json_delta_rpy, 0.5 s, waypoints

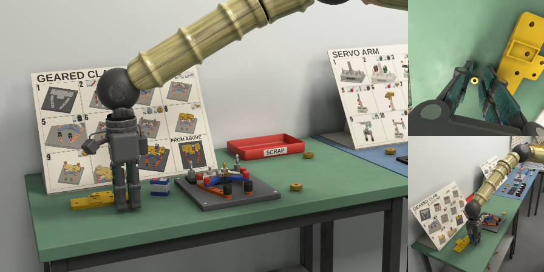R 898 120 784, -1 0 -100, 81 -58 -1, 22. Base. Camera 55 869 1188, 62 -74 -24, -77 -63 -4

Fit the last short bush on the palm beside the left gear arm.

{"arm": {"position": {"x": -0.2, "y": -0.1, "z": -4.5}, "rotation": {"roll": 0.0, "pitch": -0.5, "yaw": 0.0}, "grip": 0.00}}
